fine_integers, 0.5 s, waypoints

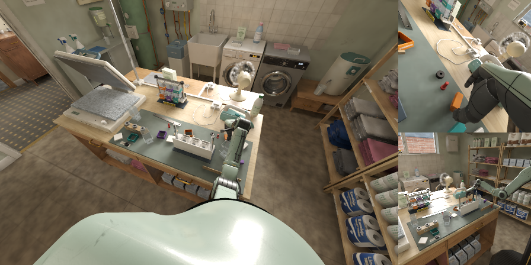R 719 196 72, 0 0 -100, 81 58 0, 45, tips 20 12 149, 19 100 150, 8 53 90, -14 48 80. Base. Camera 95 40 842, 54 33 -78, 53 -85 0
71905,19650,7176,-14390,-27899,12,4475,1978,1240,14872,1913,9995,14989,778,5255,8973,-1369,4845,7966,0,0,0

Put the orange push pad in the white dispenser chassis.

71541,19367,5145,-14271,-27961,11,3556,1922,1879,14873,1914,9294,14989,779,5258,8936,-1321,4843,7981,-13,0,1
